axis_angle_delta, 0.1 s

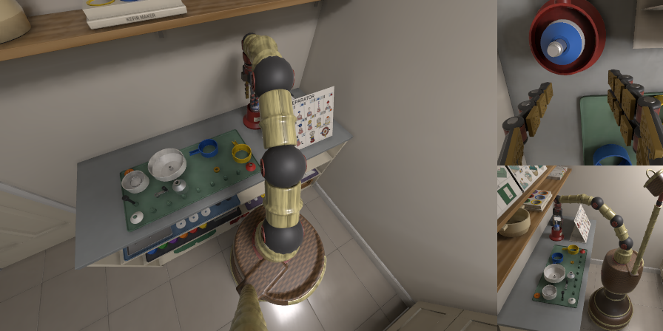R 648 -412 208, 0 0 -100, -97 25 0, 70. Base. Camera 31 140 821, 40 -35 -85, -66 -75 0

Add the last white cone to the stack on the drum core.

position: -1.4 5.7 0.1; rotation: 0.73 0.66 0.16 0.3
base: 0.0 0.0 0.0
